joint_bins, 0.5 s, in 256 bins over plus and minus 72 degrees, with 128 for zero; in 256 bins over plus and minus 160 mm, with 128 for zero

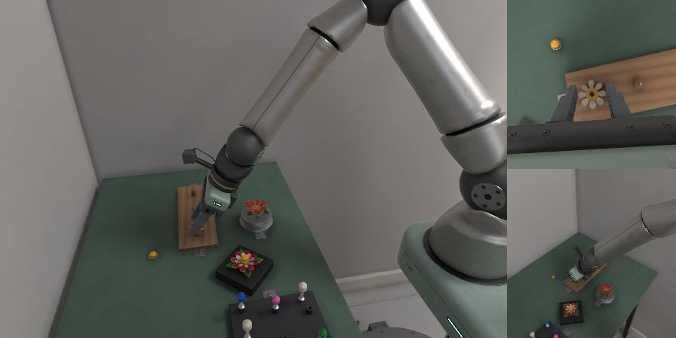R joints 58 39 40 117 -85 12 -122, 559 -217 49, 51 -7 -86, -14 -99 0, 40. Torso joints 410. Camera 550 404 566, -17 -83 -53, -98 19 0

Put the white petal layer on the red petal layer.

130 107 123 146 112 129 175 83 129
